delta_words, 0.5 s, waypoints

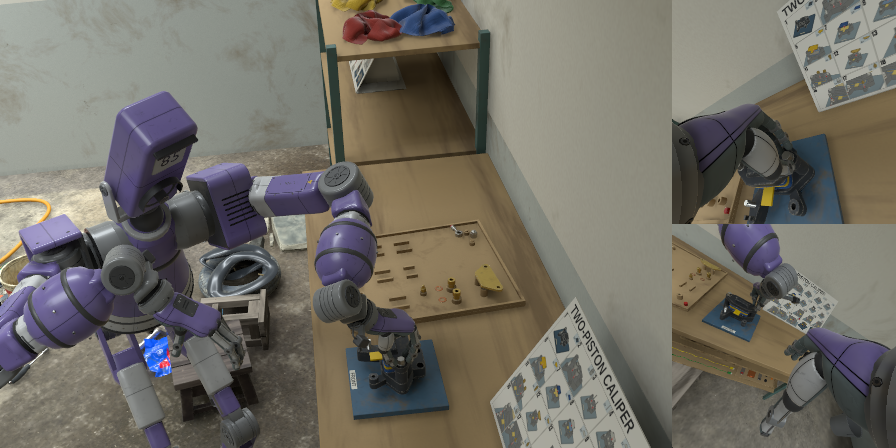R -298 925 1004, 1 100 0, 99 -1 -14, 96, tips 15 -12 123, 21 106 124, 4 106 125, -13 107 122. L 49 1073 1117, 6 100 4, -90 7 -44, 16, tips 15 -32 124, 24 -62 125, 6 -63 125, -10 -40 66. Base. Camera 2014, -4 55 83, 100 7 0

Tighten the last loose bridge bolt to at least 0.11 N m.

L right 0 tipnear 1 cw 3 close 16t501493498i500505500m500505500r500500500 B500500500
